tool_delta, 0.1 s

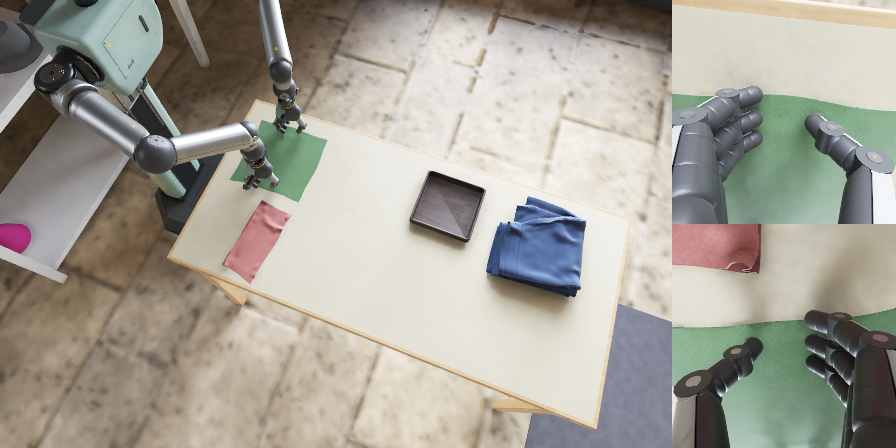R -309 1418 744, -1 100 0, -93 -1 36, 37, tips 0 -28 145, 23 26 146, 0 27 147, -23 27 146. L -219 1417 977, -2 100 0, 93 2 -36, 37, tips 0 28 145, 23 -27 147, 0 -27 146, -23 -27 147. Base. Camera 1443, -3 93 38, 100 3 0

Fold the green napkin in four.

R500500504500500500501t500500500i500500500m500500500r500500500 L500500504500500500501t500500500i500500500m500500500r500500500 B500500500
